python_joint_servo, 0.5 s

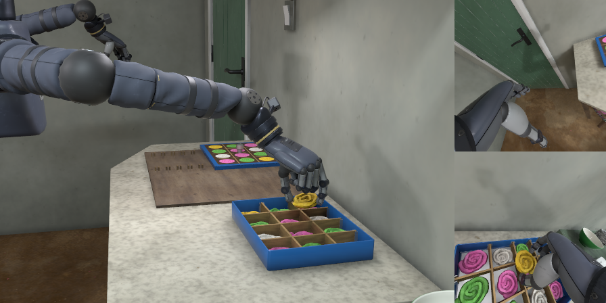R joints 92 68 -106 82 54 -54 80, 622 -526 84, 15 5 -99, 69 -72 6, 32, tips 15 14 125, 15 77 125, 6 45 63, -10 42 56, -22 42 51. L joints 68 107 -48 126 79 -79 51, 380 480 265, 0 0 -100, -88 -48 0, 96, tips 15 12 123, 21 -106 124, 4 -106 125, -13 -107 122, -28 -104 102. Torso joints 641. Base. Camera 148 -1454 436, 31 92 -24, 95 -32 0
right.servo_j([1.604, 1.185, -1.845, 1.431, 0.940, -0.935, 1.391])
right.gripper.move(0.032)
right.move_thumb(0.015, 0.014, 0.125)
right.move_index(0.015, 0.077, 0.125)
right.move_middle(0.006, 0.045, 0.063)
right.move_ring(-0.010, 0.042, 0.056)
right.move_little(-0.022, 0.042, 0.051)
left.servo_j([1.183, 1.872, -0.831, 2.199, 1.386, -1.385, 0.895])
left.gripper.move(0.096)
left.move_thumb(0.015, 0.012, 0.123)
left.move_index(0.021, -0.106, 0.124)
left.move_middle(0.004, -0.106, 0.125)
left.move_ring(-0.013, -0.107, 0.122)
left.move_little(-0.028, -0.104, 0.102)
torso.move(0.641)
base.move(0.000, 0.000, 0.000)

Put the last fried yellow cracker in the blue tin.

right.servo_j([1.540, 1.066, -1.832, 0.959, 1.175, -0.729, 1.105])
right.gripper.move(0.017)
right.move_thumb(0.016, 0.026, 0.123)
right.move_index(0.016, 0.066, 0.124)
right.move_ring(-0.011, 0.043, 0.055)
right.move_little(-0.021, 0.041, 0.051)
left.servo_j([1.184, 1.871, -0.828, 2.198, 1.388, -1.389, 0.894])
torso.move(0.640)
